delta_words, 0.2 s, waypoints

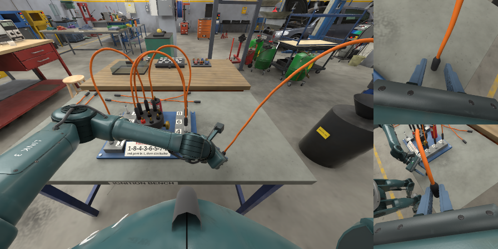R 422 106 262, -68 67 30, 40 0 91, 15. L 135 424 282, 58 73 36, 49 4 -87, 38. Base. Head 0 43. Camera 466, 0 68 73, 100 0 0

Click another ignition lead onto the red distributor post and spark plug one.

R right 0 tipaway 0 close 15 L right 9 down 11 away 5 tipaway 0 B500500500 E500500
